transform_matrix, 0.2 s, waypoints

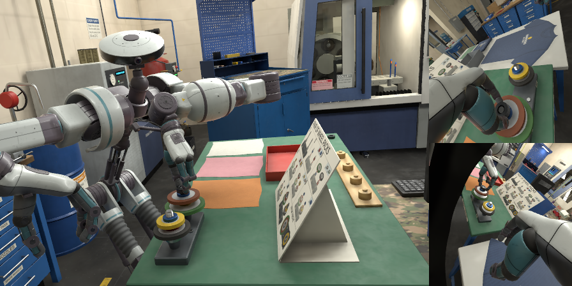R 583 -656 226, 0 -1 -100, 32 95 -1, 58, tips 21 18 154, 30 97 155, 6 97 155. L 507 -222 141, 0 0 -100, -92 40 0, 19, tips 20 -29 153, 24 -82 155, 9 -55 87. Base. Camera 1184 -946 546, -57 77 -28, 82 57 -11
right matrix: -0.949 0.315 -0.001 0.583 0.315 0.949 -0.007 -0.656 -0.002 -0.007 -1.000 0.226; gripper: 0.058; thumb: 0.021 0.018 0.154; index: 0.030 0.097 0.155; middle: 0.006 0.097 0.155
left matrix: -0.397 -0.918 -0.002 0.507 -0.918 0.397 0.001 -0.222 0.000 0.003 -1.000 0.141; gripper: 0.019; thumb: 0.020 -0.029 0.153; index: 0.024 -0.082 0.155; middle: 0.009 -0.055 0.087
base: 0.000 0.000 0.000

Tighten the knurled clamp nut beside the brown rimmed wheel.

right gripper: 0.059; thumb: 0.022 0.018 0.154
left matrix: -0.397 -0.918 -0.003 0.507 -0.918 0.397 0.002 -0.222 0.000 0.004 -1.000 0.142; gripper: 0.004; thumb: 0.016 -0.045 0.150; index: 0.029 -0.067 0.151
